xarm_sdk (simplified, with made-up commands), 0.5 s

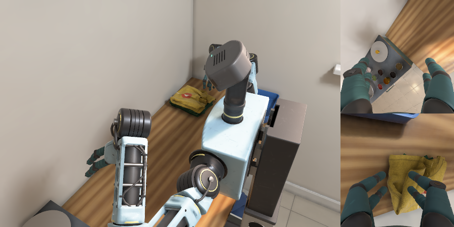R 345 -635 93, 2 34 -94, 6 94 34, 45, tips 18 -31 131, 19 30 131, -19 31 131, -19 -31 131. L 298 310 401, 42 3 -91, -75 -56 -37, 112, tips 19 66 131, 19 -66 131, -19 -66 131, -19 67 131. Base. Camera -82 653 987, 37 -68 -63, -89 -45 -4
right.set_servo_cartesian([344.6, -635.0, 93.4, 160.2, 0.1, 176.4])
right.set_gripper_position(343)
right.move_thumb(18.5, -30.9, 131.0)
right.move_index(18.6, 30.5, 131.2)
right.move_middle(-18.6, 30.7, 131.0)
right.move_ring(-18.6, -30.6, 131.1)
left.set_servo_cartesian([297.8, 310.5, 401.5, -158.0, -12.4, -58.1])
left.set_gripper_position(850)
left.move_thumb(19.1, 65.5, 130.9)
left.move_index(18.6, -65.8, 131.1)
left.move_middle(-18.6, -66.2, 130.9)
left.move_ring(-18.6, 66.6, 131.3)
base.move(0.0, 0.0, 0.0)

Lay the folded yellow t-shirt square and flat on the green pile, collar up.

right.set_servo_cartesian([351.9, -642.7, 78.5, 157.3, 0.1, 176.4])
right.set_gripper_position(345)
right.move_thumb(18.5, -30.2, 131.0)
right.move_index(18.6, 30.8, 131.2)
right.move_middle(-18.6, 31.6, 131.0)
right.move_ring(-18.6, -31.0, 131.1)
left.set_servo_cartesian([298.0, 310.5, 401.4, -158.0, -12.4, -58.1])
left.move_thumb(19.0, 65.7, 130.9)
left.move_index(18.6, -66.0, 131.4)
left.move_middle(-18.6, -65.6, 131.2)
left.move_ring(-18.6, 66.5, 131.4)
